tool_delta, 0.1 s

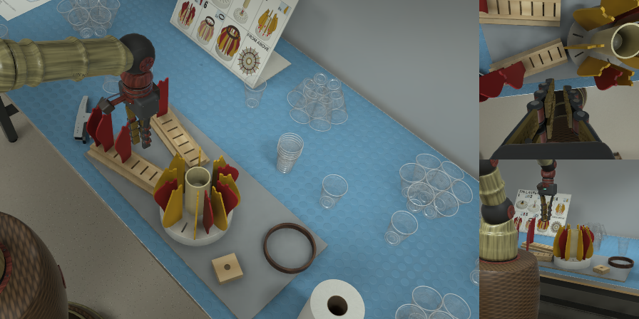R -150 994 759, -1 100 -2, 64 -1 -77, 14. Base. Camera 2096, 8 81 58, 100 -9 0

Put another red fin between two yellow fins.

R502434502501500479500 B500500500
